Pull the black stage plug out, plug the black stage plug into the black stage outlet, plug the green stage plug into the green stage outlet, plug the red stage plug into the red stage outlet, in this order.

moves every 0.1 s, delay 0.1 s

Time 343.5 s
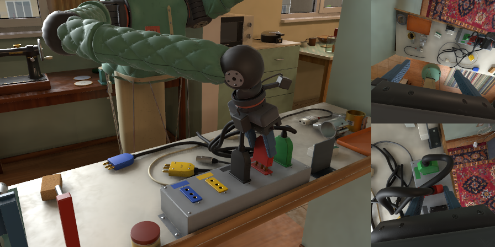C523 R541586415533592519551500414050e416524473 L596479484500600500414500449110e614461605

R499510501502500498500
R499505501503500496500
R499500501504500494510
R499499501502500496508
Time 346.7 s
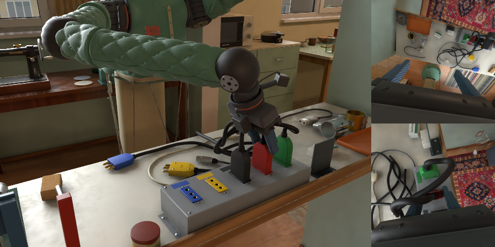C523 R544583416540589524551500414047e415526473 L597480483500600500414500449110e613462605

hold
hold
hold
R499496502500500500523
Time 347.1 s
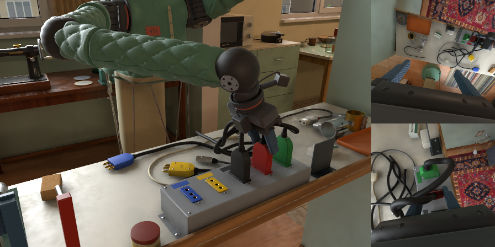C523 R544583416539589524551500414047e414525473 L597480484500600500414500449110e614461605

R499497502
hold
R499498501
R497492499
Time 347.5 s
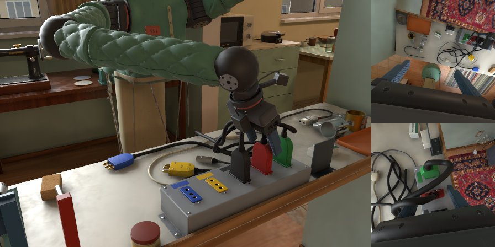C523 R543583416539589524551500414070e414525473 L596479484500600500414500449110e614461605

R494483497
R489473494
R487467494
R487463494
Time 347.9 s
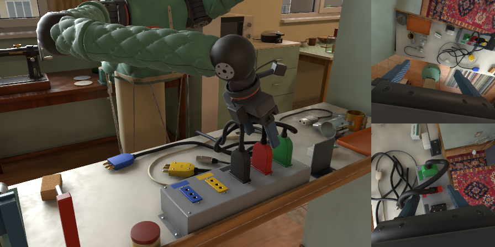C523 R539574414539589524551500414070e411521473 L597480484500600500414500449110e614461605

R489461495500500500510
R491456496
R494450497500500500514
R495449498
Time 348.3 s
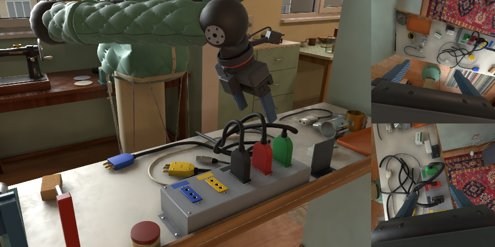C523 R535555411540589524551500414087e410513474 L597480484500600500414500449110e614461605

R495451499499500500503
R496460500e516484502
R498473501500500500500
R499486501
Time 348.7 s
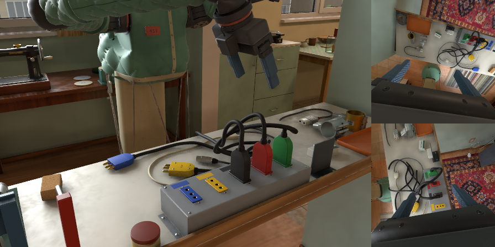C523 R534539411540589523551500414090e410505474 L597479484500600500414500449110e614461605

hold
hold
hold
hold
